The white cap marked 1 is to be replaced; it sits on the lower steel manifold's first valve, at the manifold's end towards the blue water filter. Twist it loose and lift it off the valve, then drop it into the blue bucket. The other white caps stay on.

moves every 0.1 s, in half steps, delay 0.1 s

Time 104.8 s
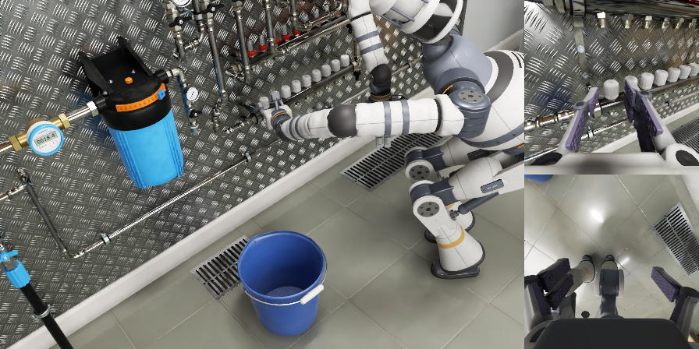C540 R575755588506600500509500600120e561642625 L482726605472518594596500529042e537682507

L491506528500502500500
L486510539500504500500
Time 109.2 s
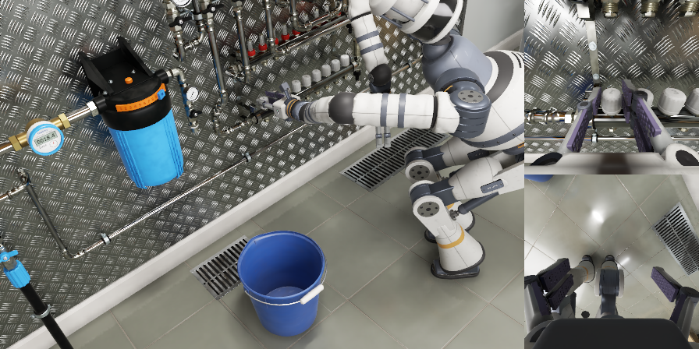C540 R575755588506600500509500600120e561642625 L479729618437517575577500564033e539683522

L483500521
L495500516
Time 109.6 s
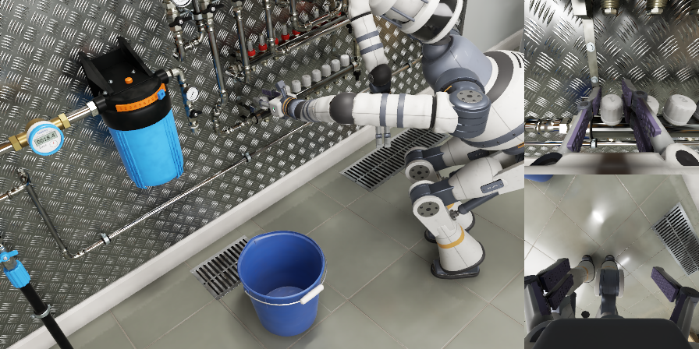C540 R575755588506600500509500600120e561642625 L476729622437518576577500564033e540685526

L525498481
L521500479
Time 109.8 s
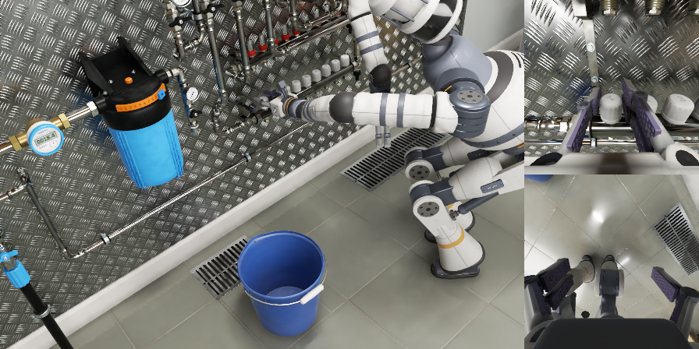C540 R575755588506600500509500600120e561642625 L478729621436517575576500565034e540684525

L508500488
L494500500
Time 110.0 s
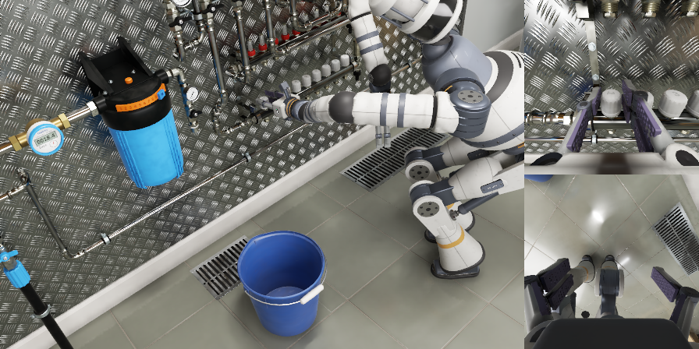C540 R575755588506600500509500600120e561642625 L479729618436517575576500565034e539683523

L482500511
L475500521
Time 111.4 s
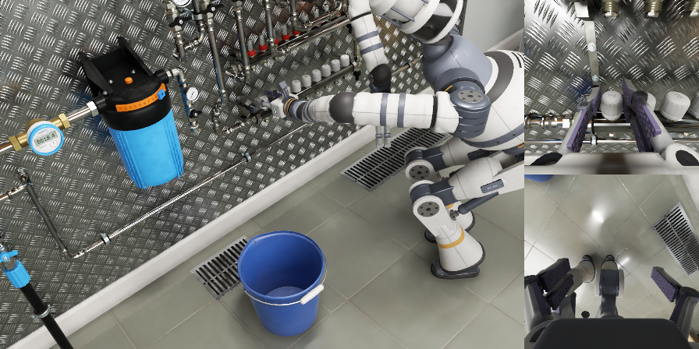C540 R575755588506600500509500600120e561642625 L477729620437518576577500564034e539684525

L512500502
L520498489
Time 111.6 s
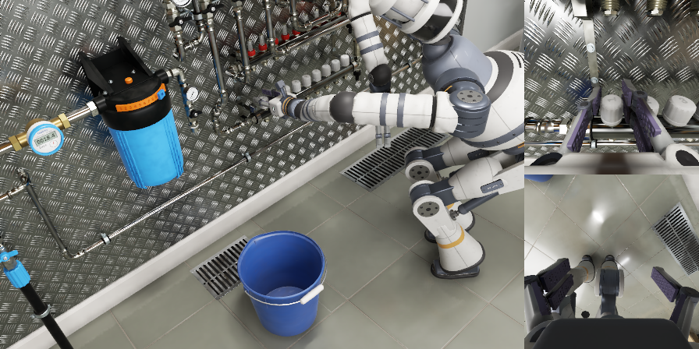C540 R575755588506600500509500600120e561642625 L476729622437518576577500564033e540685526

L525500481
L519500479
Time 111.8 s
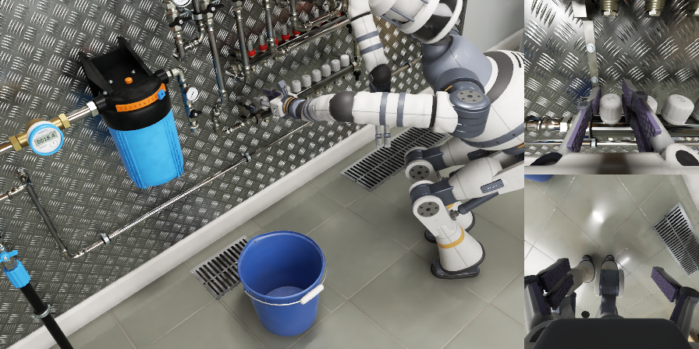C540 R575755588506600500509500600120e561642625 L478729621436517575576500565034e540684525

L513500486
hold
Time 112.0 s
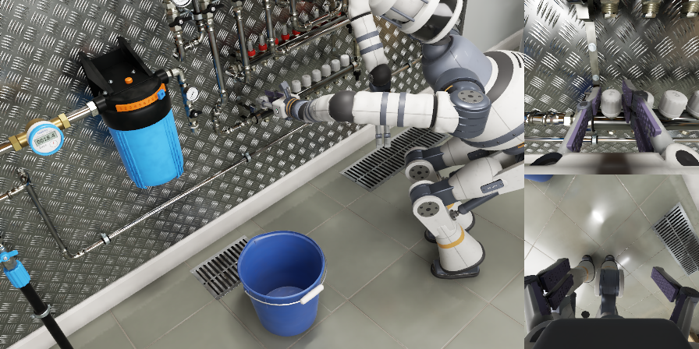C540 R575755588506600500509500600120e561642625 L479728619436517575576500565034e539682523

hold
hold
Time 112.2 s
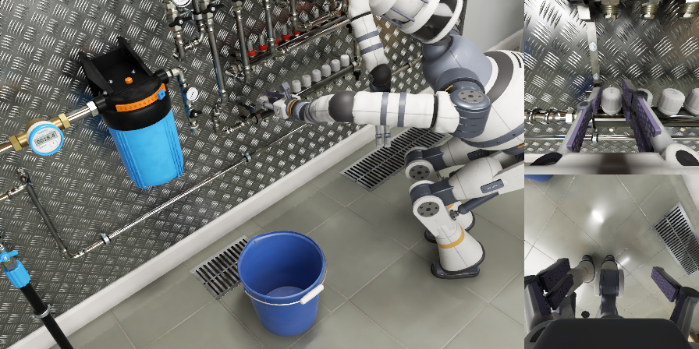C540 R575755588506600500509500600120e561642625 L480728618436517575576500564033e539682522

L494500504
L486500507
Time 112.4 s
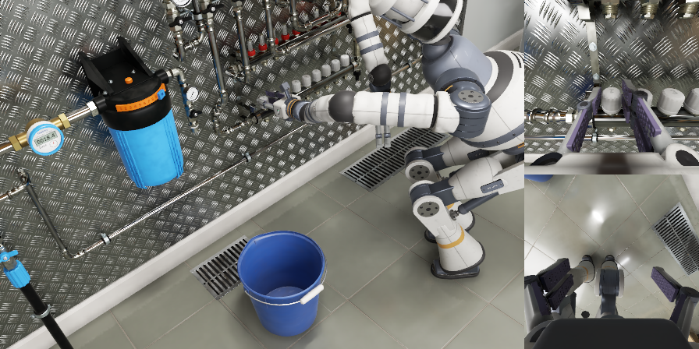C540 R575755588506600500509500600120e561642625 L480728618437517575576500564033e539682522

L477500517
L475500521500498500500
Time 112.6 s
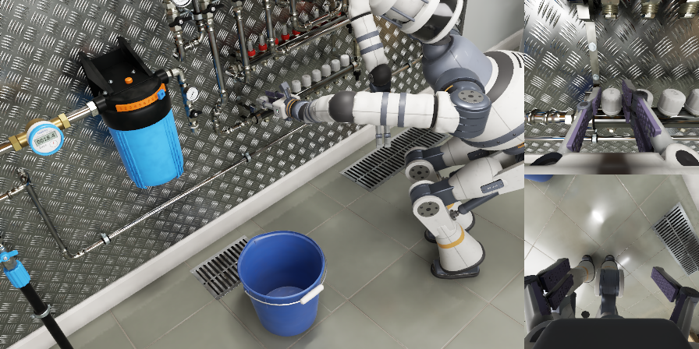C540 R575755588506600500509500600120e561642625 L479728619437518576577500564034e539682523

L487500518
L502500510
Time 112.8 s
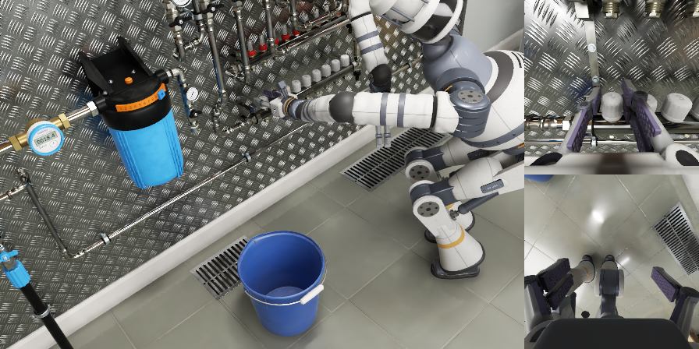C540 R575755588506600500509500600120e561642625 L477728621437518576577500564034e540684525

L510500498
L510500488
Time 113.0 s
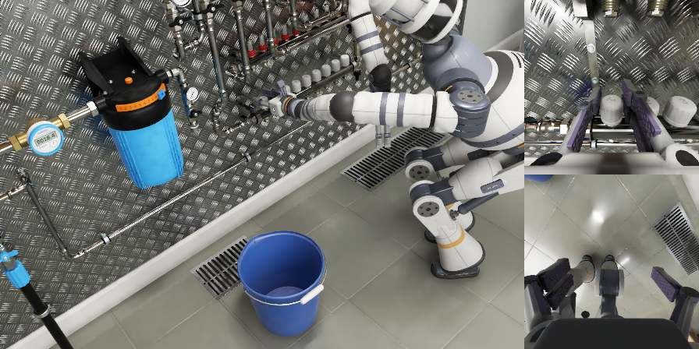C540 R575755588506600500509500600120e561642625 L477728622437518575576500565033e540684527

hold
L502500494
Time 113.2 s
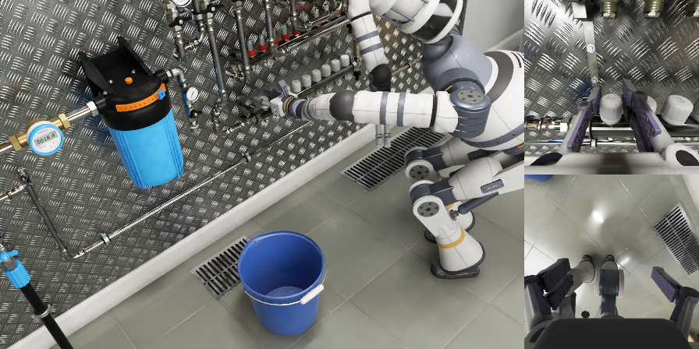C540 R575755588506600500509500600120e561642625 L478728621436518575576500565033e540683526

hold
L500500500500500500493
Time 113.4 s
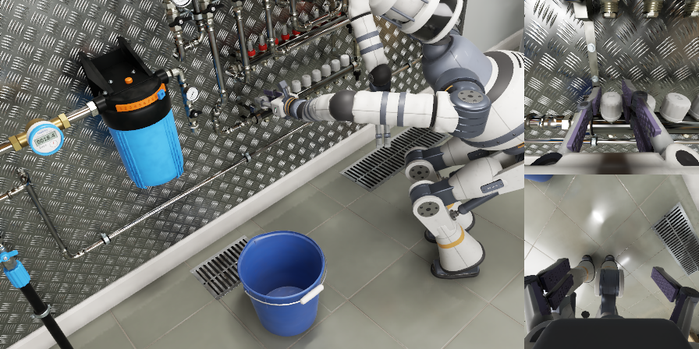C540 R575755588506600500509500600120e561642625 L478728620436518575576500565033e540683525

hold
hold
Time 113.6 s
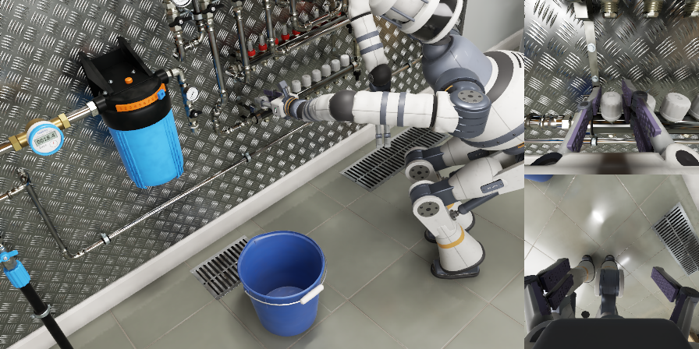C540 R575755588506600500509500600120e561642625 L478728620436518575576500565033e540683525

hold
hold
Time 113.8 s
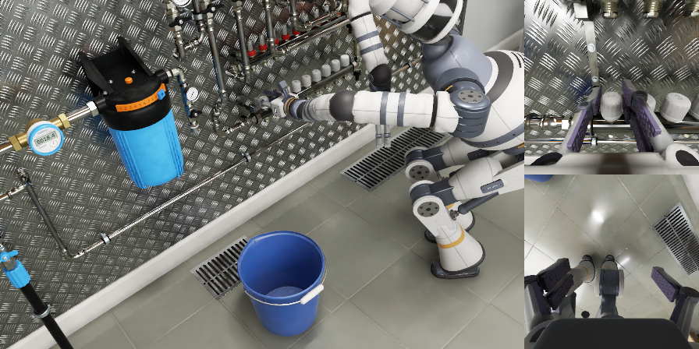C540 R575755588506600500509500600120e561642625 L478728620436518575576500565033e540683525

hold
L500496500
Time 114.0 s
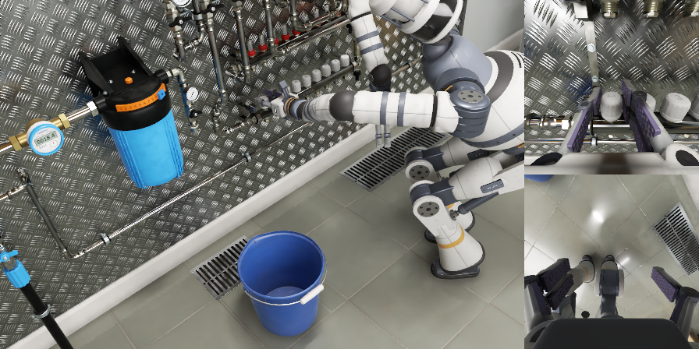C540 R575755588506600500509500600120e561642625 L478728620436518575576500565031e540683525

L500490500500500500493
L500488500500500500504
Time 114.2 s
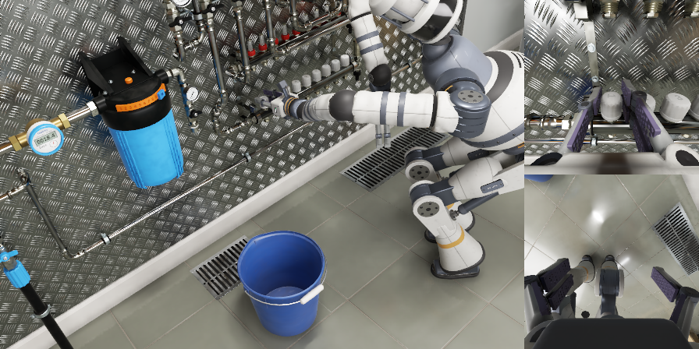C540 R575755588506600500509500600120e561642625 L478728620436518575576500565031e540683525

L500492500
hold
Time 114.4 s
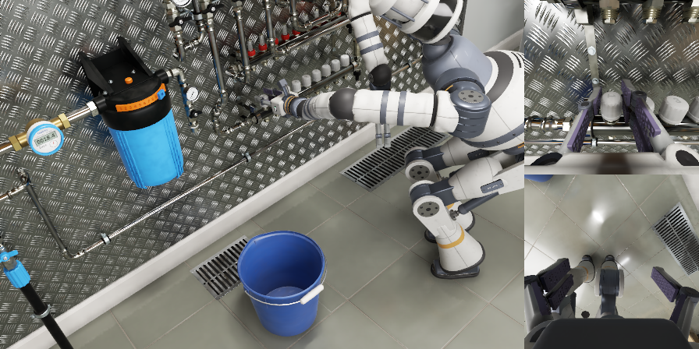C540 R575755588506600500509500600120e561642625 L478727620436518575576500565031e540682525

hold
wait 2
L500490500
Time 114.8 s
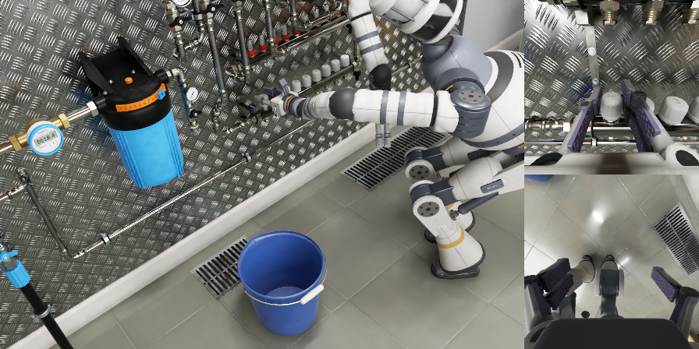C540 R575755588506600500509500600120e561642625 L478727620436518575576500565031e540682525

L502478496
L509470480498498498500
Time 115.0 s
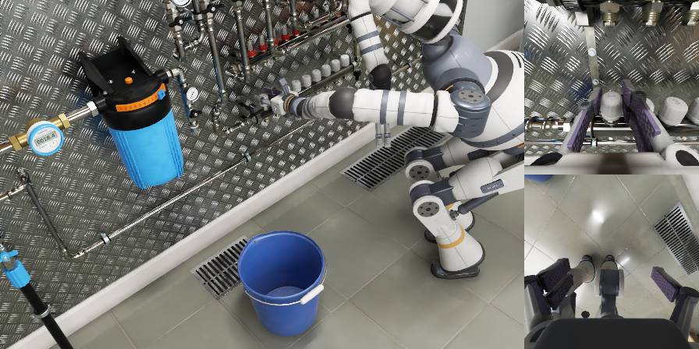C540 R575755588506600500509500600120e561642625 L478726620436517575576500565031e540681525

L522474459496498494500
Re500502500 L539484432492496490500e517388487
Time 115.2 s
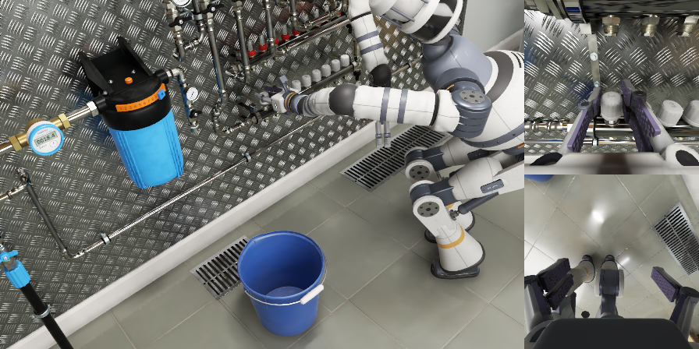C540 R575755588506600500509500600120e561642625 L479723618436519575576500565031e539678524

L548498404488494488500e541358518
L541516374487488485500e546368508
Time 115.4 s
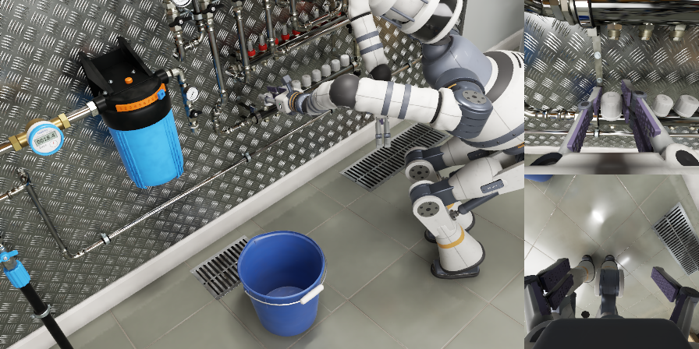C540 R575755588506600500509500600120e561642625 L484721611436522574575499566031e540669521

L528534361485486483500
R500500500 L516552361485486481500
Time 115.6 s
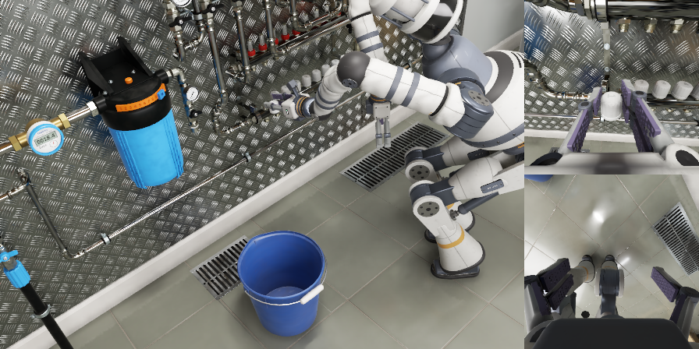C540 R575755588506600500509500600120e561642625 L488723598435529570573498569031e545655522

L505564364487488481500
L495574366487488481500
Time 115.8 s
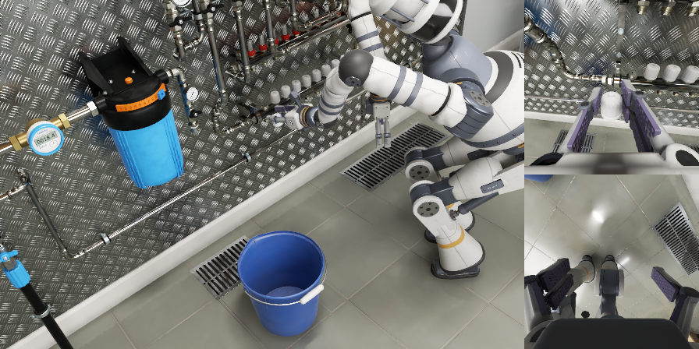C540 R575755588506600500509500600120e561642625 L489728585434536566569497572031e545651517

L491580370487488481500
L489582371485488483500
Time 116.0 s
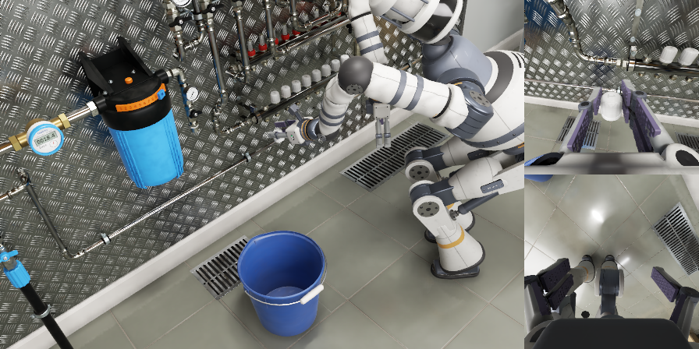C540 R575755588506600500509500600120e561642625 L488735572434542562567496574031e544652509

L489582371485488483500
L487582371485488481500
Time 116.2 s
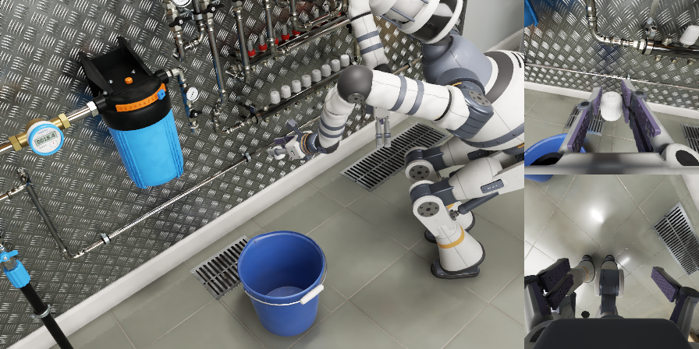C540 R575755588506600500509500600120e561642625 L488743560434549557563496577031e543654503

L487582373487488481500
L489586377487488481500e496542438
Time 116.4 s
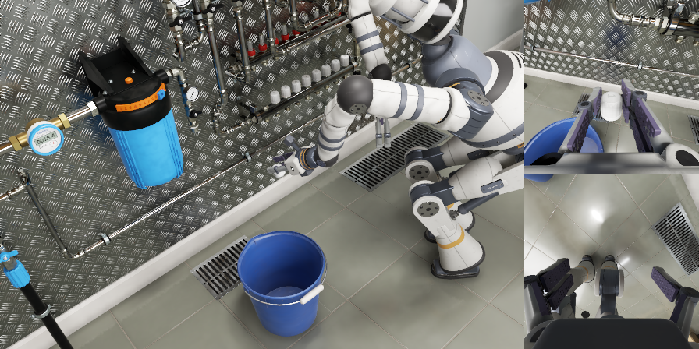C540 R575755588506600500509500600120e561642625 L486751548435555552560496580031e542657497

L489594383485488483500e494554444
L490602394485488483500e494564460
